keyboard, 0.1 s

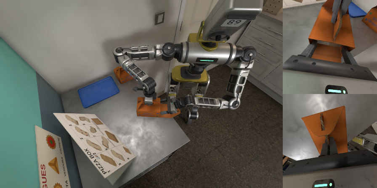R 21 750 426, 0 100 0, 8 0 100, 4. L 91 801 419, -86 50 7, 8 0 100, 80. Base. Camera 1696, -3 83 56, 100 4 0

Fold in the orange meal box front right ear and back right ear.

R> z2 L> d8 r1 s1
